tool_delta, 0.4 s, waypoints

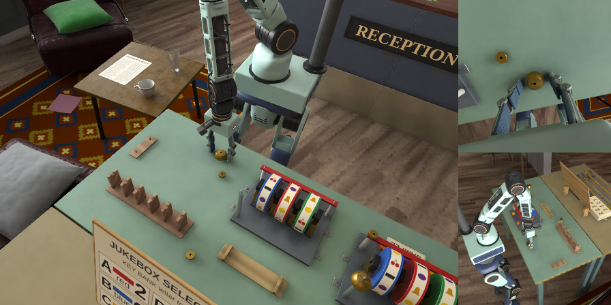R 12 834 710, 1 100 0, -85 1 53, 66. Base. Camera 855, 4 76 65, 100 -5 0

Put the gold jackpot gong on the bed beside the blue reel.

R499500500500500500460 B500500500
